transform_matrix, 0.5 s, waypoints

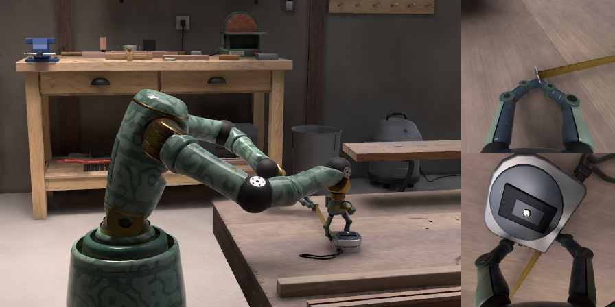R 533 -259 24, 2 -3 -100, -94 -34 -1, 38, tips 0 -30 96, 0 20 96. L 554 10 22, 72 -36 -59, -45 -89 -1, 0, tips 0 4 95, 0 -3 95. Camera -32 -1728 575, 19 96 -21, 98 -19 1
right matrix: 0.338 -0.941 0.017 0.533 -0.940 -0.338 -0.031 -0.259 0.035 -0.006 -0.999 0.024; gripper: 0.038; thumb: 0.000 -0.030 0.096; index: 0.000 0.020 0.096
left matrix: 0.523 -0.451 0.723 0.554 -0.269 -0.892 -0.362 0.010 0.809 -0.005 -0.588 0.022; gripper: 0.000; thumb: 0.000 0.004 0.095; index: 0.000 -0.003 0.095

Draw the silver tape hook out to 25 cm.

right matrix: 0.338 -0.941 0.015 0.533 -0.941 -0.338 -0.031 -0.259 0.034 -0.004 -0.999 0.025; gripper: 0.041; thumb: 0.000 -0.031 0.096; index: 0.000 0.023 0.097
left matrix: 0.521 -0.455 0.722 0.552 -0.272 -0.890 -0.365 0.011 0.809 -0.006 -0.588 0.023; thumb: 0.000 0.006 0.095; index: 0.000 -0.005 0.095
